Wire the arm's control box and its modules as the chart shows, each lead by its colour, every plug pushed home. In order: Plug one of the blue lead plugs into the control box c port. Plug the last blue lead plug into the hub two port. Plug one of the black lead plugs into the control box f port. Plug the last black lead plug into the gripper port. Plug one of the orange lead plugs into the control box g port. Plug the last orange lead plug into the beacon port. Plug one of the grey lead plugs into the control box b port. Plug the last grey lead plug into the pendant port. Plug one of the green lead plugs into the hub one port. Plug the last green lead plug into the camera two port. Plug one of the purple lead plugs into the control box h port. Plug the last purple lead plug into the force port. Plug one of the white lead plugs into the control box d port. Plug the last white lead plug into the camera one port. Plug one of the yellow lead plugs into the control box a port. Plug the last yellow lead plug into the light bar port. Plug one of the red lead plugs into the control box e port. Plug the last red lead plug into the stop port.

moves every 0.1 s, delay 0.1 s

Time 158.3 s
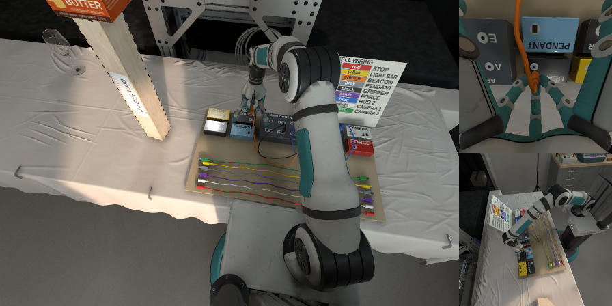C563 R524693405496598480455517588082t500382627i612464629m507509648r490514646l490492648e538577332

hold
hold
hold
R500507496502500500500
R500513494504500500500
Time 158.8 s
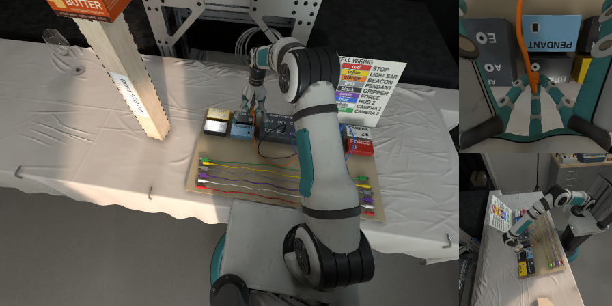C563 R524694405497598480455516588082t500382627i612464629m507509648r490514646l490492648e538577332

R501512495
R501506498502500500500
R501504499
R500503500
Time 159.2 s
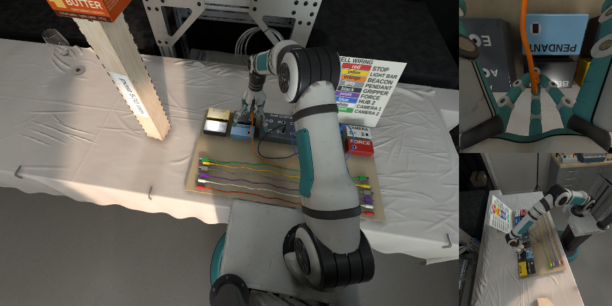C563 R524699403497599484455513588082t500382627i612464629m507509648r490514646l490492648e538577331

R501503500
R501502499
hold
R501501499
